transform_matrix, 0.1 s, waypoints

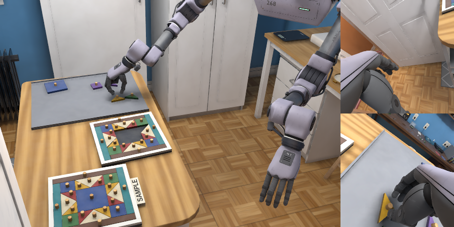R 348 -625 53, 0 0 -100, 65 -76 1, 23, tips 14 27 125, 22 66 126, 5 66 125, -11 40 66, -27 37 59. L 595 186 104, 0 0 -100, -100 0 0, 96, tips 15 12 123, 26 -105 124, 5 -106 125, -16 -106 122, -40 -102 103. Base. Camera 1418 331 894, -70 -44 -56, -54 84 1
right matrix: 0.764 0.645 0.004 0.348 0.645 -0.764 -0.003 -0.625 0.001 0.005 -1.000 0.053; gripper: 0.023; thumb: 0.014 0.027 0.125; index: 0.022 0.066 0.126; middle: 0.005 0.066 0.125; ring: -0.011 0.040 0.066; little: -0.027 0.037 0.059
left matrix: 0.000 -1.000 0.000 0.595 -1.000 0.000 0.000 0.186 0.000 0.000 -1.000 0.104; gripper: 0.096; thumb: 0.015 0.012 0.123; index: 0.026 -0.105 0.124; middle: 0.005 -0.106 0.125; ring: -0.016 -0.106 0.122; little: -0.040 -0.102 0.103
base: 0.000 0.000 0.000

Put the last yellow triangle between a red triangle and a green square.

right matrix: 0.764 0.646 0.004 0.350 0.646 -0.764 -0.004 -0.624 0.000 0.005 -1.000 0.039; gripper: 0.013; thumb: 0.015 0.034 0.125; index: 0.021 0.060 0.126; middle: 0.005 0.061 0.125; little: -0.027 0.037 0.060
left matrix: 0.000 -1.000 0.000 0.594 -1.000 0.000 0.000 0.186 0.000 0.000 -1.000 0.104
